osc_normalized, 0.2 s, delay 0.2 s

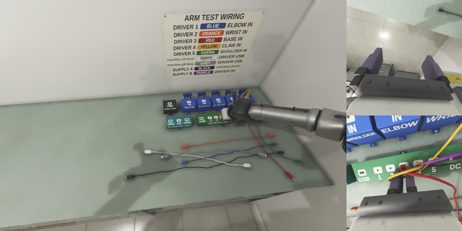R 631 -369 887, 47 -3 -88, -7 -100 0, 11. L 311 365 1218, 0 0 -100, 0 -100 0, 94. Base. Head -10 52. Camera 234 -13 1471, 61 -11 -79, -17 -98 0

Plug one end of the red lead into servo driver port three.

[0.000, 0.000, -0.027, 0.000, 0.000, 0.000, 1.00, 0.000, 0.000, 0.000, 0.000, 0.000, 0.000, -1.00, 0.000, 0.000, 0.000, 0.000, 0.000]
